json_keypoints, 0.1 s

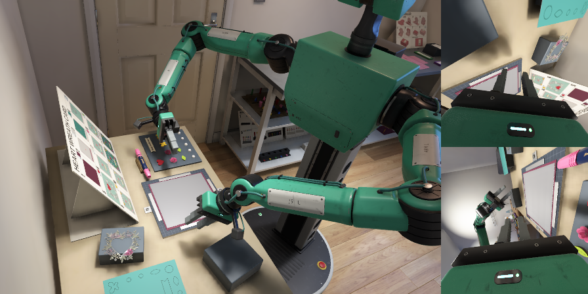R 504 -304 973, 31 92 -24, -8 -23 -97, 17. L 630 -44 939, 35 -46 -81, 70 -45 56, 33. Base. Camera 1045 344 1666, -61 -50 -62, -71 69 14
{"right": {"points": [466.3, -414.4, 1001.8, 504.9, -299.8, 990.8, 502.1, -308.1, 955.3]}, "left": {"points": [587.3, 11.9, 1036.6, 648.3, -55.6, 954.0, 611.4, -31.8, 924.3]}, "base": [0.0, 0.0, 0.000]}

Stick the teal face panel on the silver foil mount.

{"right": {"points": [466.5, -414.0, 1002.0, 505.0, -299.5, 991.0, 502.3, -307.8, 955.5]}, "left": {"points": [605.3, 80.2, 1028.0, 672.8, -1.5, 965.8, 643.6, 20.6, 927.6]}}
